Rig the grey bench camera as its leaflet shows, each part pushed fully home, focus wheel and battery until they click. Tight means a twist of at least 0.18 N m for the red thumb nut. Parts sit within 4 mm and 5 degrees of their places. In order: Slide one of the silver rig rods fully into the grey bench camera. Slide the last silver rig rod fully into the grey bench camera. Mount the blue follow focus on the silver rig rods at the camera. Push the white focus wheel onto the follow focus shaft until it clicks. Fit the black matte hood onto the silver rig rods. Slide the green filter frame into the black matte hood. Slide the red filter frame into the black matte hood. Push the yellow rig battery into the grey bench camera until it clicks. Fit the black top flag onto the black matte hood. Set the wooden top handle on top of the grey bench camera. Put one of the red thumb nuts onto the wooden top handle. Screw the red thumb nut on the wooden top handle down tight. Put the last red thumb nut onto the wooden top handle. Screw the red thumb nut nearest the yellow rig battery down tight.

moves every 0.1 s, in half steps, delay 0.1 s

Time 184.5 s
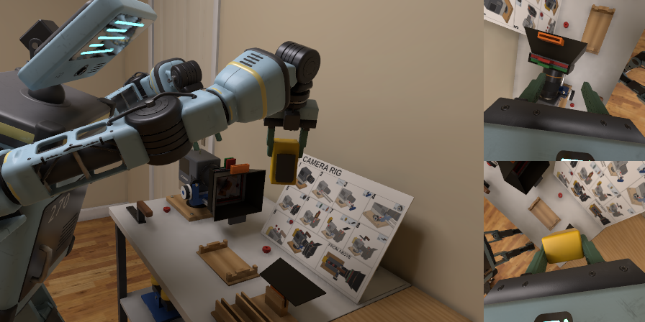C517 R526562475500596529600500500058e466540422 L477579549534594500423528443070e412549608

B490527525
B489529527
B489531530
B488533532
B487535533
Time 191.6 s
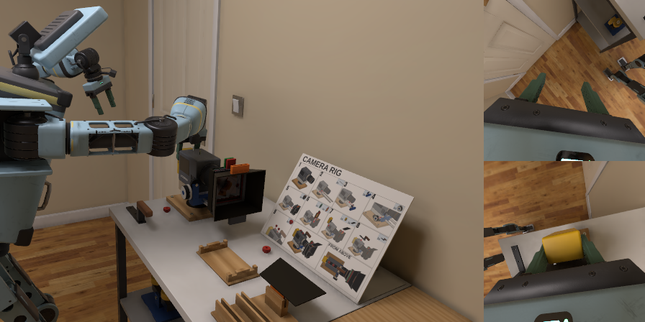C517 R453613621484596525585500553058e444571533 L365579665528594518466528410070e279549679

R503490493
R503488493
hold
hold
R503492493
R503498493496500498517
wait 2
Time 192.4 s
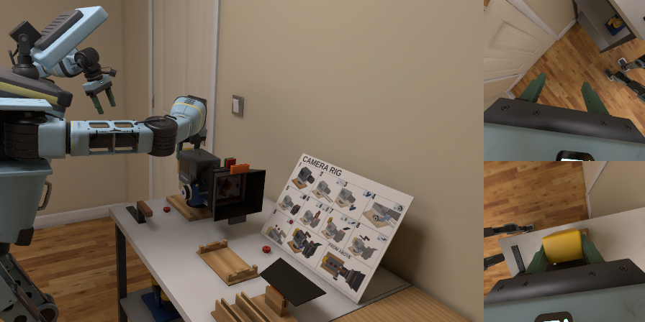C517 R453612621485596525585500553063e444571533 L365579665529594518466528410070e279548679

hold
R499502503498500501500
hold
hold
hold
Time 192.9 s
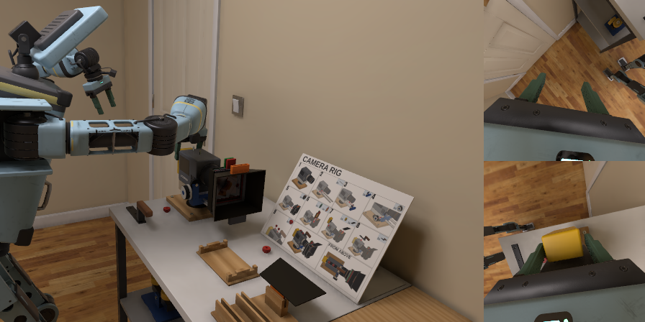C517 R453612620485596523585500553075e444571533 L365579664528594518466528410070e279549679

R505464490
R513428480
R523418462499500498500
R529430444498500497503
R536442426500500496500
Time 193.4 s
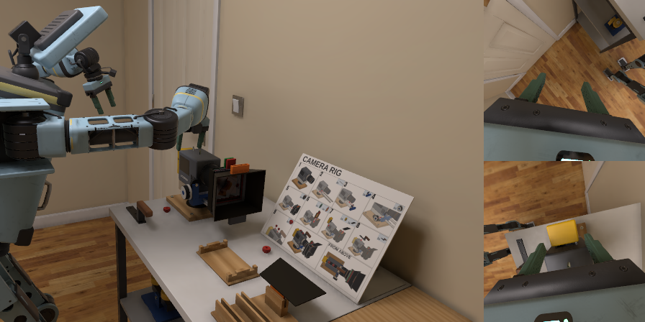C517 R456600616485596523585500553075e445565530 L365579664529594518466528410070e279549679

R543452414499500494500
R546458408499500494500
R543460407499500494504
R544470404497500495500
R546476403497500495500
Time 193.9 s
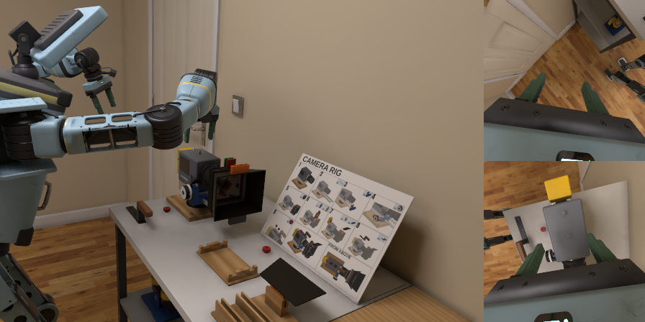C517 R467587592491597523585495553082e451559510 L365579664529594518466528410070e279549679

R547482402497500495500
R547484402497500492504
R549490401497500492500
R547494402499502494500
R546500400497502495500
